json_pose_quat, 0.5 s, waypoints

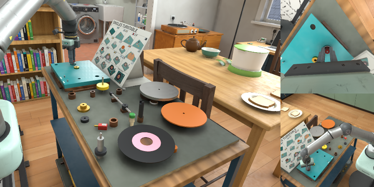R 447 513 875, 0 0 -100, 64 77 0, 15. Base. Camera 155 -609 1249, 51 74 -44, 85 -53 8
{"arm": {"position": [0.447, 0.513, 0.875], "rotation": [0.001, -0.343, -0.939, -0.001], "gripper": 0.015}, "base": [0.000, 0.000, 0.000]}

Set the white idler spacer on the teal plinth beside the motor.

{"arm": {"position": [0.447, 0.513, 0.884], "gripper": 0.026}}
